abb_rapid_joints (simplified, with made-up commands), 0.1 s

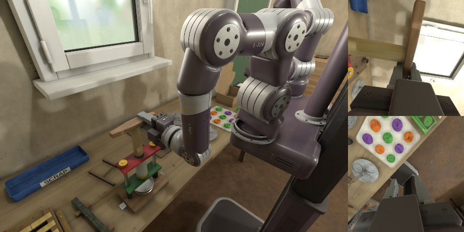R joints 36 0 31 130 0 19 1, 247 -326 273, 0 0 -100, -60 -80 0, 42. L joints 67 11 67 109 -67 -92 84, 361 369 347, 100 -1 0, 0 -1 100, 20. Torso joints 821. Base. Camera -40 661 666, 56 -63 -53, -74 -67 1
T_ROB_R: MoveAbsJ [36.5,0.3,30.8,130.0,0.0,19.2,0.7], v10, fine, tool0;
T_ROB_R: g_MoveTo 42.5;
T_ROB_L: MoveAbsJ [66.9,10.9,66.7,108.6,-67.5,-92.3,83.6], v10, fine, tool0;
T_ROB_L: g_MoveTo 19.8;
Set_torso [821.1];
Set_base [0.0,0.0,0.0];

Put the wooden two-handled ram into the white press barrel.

T_ROB_L: MoveAbsJ [66.8,11.2,67.0,108.3,-67.4,-92.7,83.2], v20, fine, tool0;
T_ROB_L: g_MoveTo 0.0;
Set_base [-0.1,0.0,0.0];
